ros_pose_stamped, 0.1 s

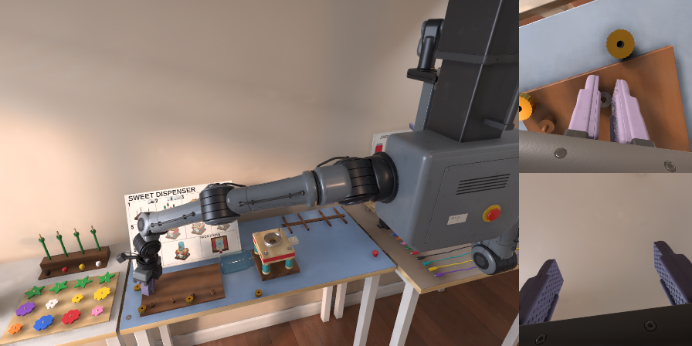R 513 -245 413, 95 6 30, 10 87 -49, 94. L 278 841 23, 8 17 -98, 90 -44 0, 16. Base. Camera -555 608 845, 88 -19 -44, -22 -98 -2
right_pose: {position: {x: 0.5132, y: -0.2448, z: 0.4126}, orientation: {x: -0.176, y: 0.563, z: -0.189, w: 0.785}}
right_gripper: {position: 0.0940}
left_pose: {position: {x: 0.2780, y: 0.8414, z: 0.0228}, orientation: {x: -0.845, y: -0.527, z: -0.080, w: 0.050}}
left_gripper: {position: 0.0160}
base: {forward: 0.0000, left: 0.0000, turn_left: 0.000}

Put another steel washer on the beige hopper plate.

right_pose: {position: {x: 0.5133, y: -0.2447, z: 0.4126}, orientation: {x: -0.176, y: 0.563, z: -0.189, w: 0.785}}
left_pose: {position: {x: 0.2780, y: 0.8412, z: 0.0211}, orientation: {x: -0.845, y: -0.527, z: -0.080, w: 0.051}}
left_gripper: {position: 0.0136}
base: {forward: -0.0001, left: 0.0000, turn_left: 0.000}
